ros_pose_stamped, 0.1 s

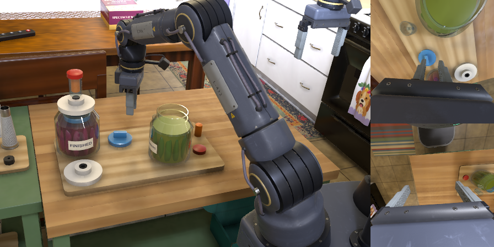R 369 -79 368, 0 0 -100, 0 100 0, 110. L 570 358 149, 0 0 -100, -89 46 0, 29. Base. Camera -437 660 736, 78 -37 -51, -38 -92 9
right_pose: {position: {x: 0.3687, y: -0.0788, z: 0.3681}, orientation: {x: 0.000, y: -1.000, z: 0.000, w: 0.001}}
right_gripper: {position: 0.1100}
left_pose: {position: {x: 0.5705, y: 0.3583, z: 0.1488}, orientation: {x: 0.517, y: -0.856, z: 0.001, w: 0.003}}
left_gripper: {position: 0.0287}
base: {forward: 0.0000, left: 0.0000, turn_left: 0.000}

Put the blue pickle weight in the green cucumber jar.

right_pose: {position: {x: 0.3689, y: -0.0787, z: 0.3681}, orientation: {x: 0.000, y: -1.000, z: 0.000, w: 0.001}}
left_pose: {position: {x: 0.5936, y: 0.3765, z: 0.1107}, orientation: {x: 0.579, y: -0.815, z: 0.002, w: -0.001}}
base: {forward: 0.0000, left: -0.0001, turn_left: 0.000}
